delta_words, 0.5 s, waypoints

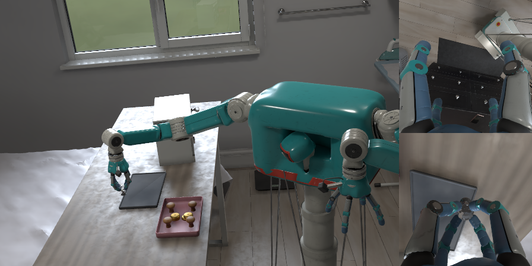R -417 969 1701, 0 100 0, -83 0 56, 21, tips 0 -17 122, 17 0 122, 0 18 123, -18 0 123. L 341 793 1120, 2 100 -1, -82 2 58, 126, tips 0 73 123, 73 0 123, 0 -73 123, -73 0 123. Base. Camera 1065, -4 41 91, 99 11 0

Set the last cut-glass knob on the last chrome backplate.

R right 52 up 58 away 69 tipnear 4 ccw 7 tipleft 10 close 15t500507497i489498496m501486494r514498493 L up 1 tipaway 0t500500500 B500500500
